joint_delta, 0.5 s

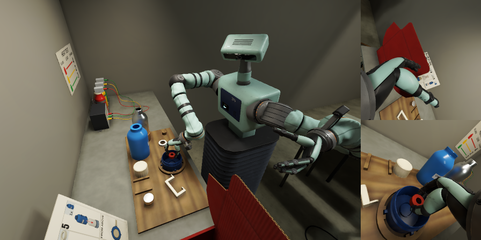R joints 112 11 -104 92 -143 106 -61, 464 60 85, 15 6 -99, 74 -67 7, 28, tips 13 18 104, 17 58 106, 3 59 105. L joints -53 52 90 141 106 -47 137, 296 455 426, 85 -52 8, -50 -76 42, 81, tips 13 10 103, 18 -89 104, 3 -89 105. Torso joints 224. Base. Camera 640 661 707, -29 -79 -54, -94 34 1

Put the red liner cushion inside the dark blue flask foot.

R446458468452459491520485t501510498i500492498m500497499 Lt500500500i500500500m500500500 B500500500
